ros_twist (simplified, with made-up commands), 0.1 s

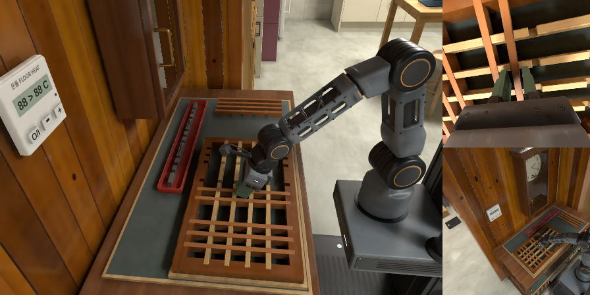R 492 93 828, 42 0 -91, 0 -100 0, 24. Camera 455 761 1488, 11 -79 -61, -99 -12 -3

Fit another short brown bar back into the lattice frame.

twist: {linear: {x: 0.000, y: -0.084, z: 0.085}, angular: {x: 0.00, y: 0.00, z: 0.00}}
gripper: {position: 0.024}
